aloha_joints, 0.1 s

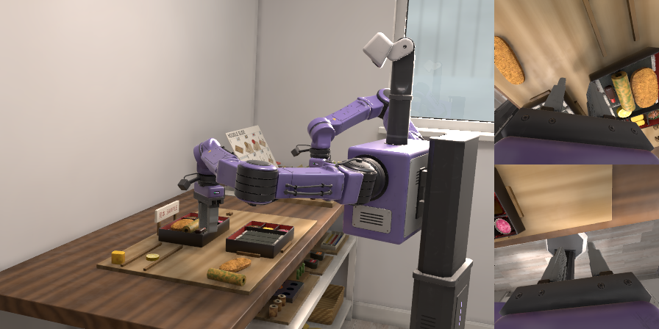R joints 138 41 60 131 96 86 37, 342 -109 134, 0 0 -100, 24 -97 0, 42. L joints 100 69 83 108 -49 -112 -39, 477 315 87, 0 -1 -100, 91 -42 0, 42. Torso joints 668. Base. Camera -484 1596 542, 54 -83 -17, -83 -55 4
[1.749, 1.203, 1.456, 1.893, -0.853, -1.947, -0.684, 0.44, 2.414, 0.711, 1.046, 2.288, 1.670, 1.501, 0.649, 0.45, 0.668, 0.000, 0.000, 0.000]

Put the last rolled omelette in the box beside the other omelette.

[1.749, 1.199, 1.440, 1.637, -0.866, -1.960, -0.625, 0.44, 2.414, 0.711, 1.046, 2.287, 1.671, 1.502, 0.647, 0.45, 0.668, 0.000, 0.000, 0.000]
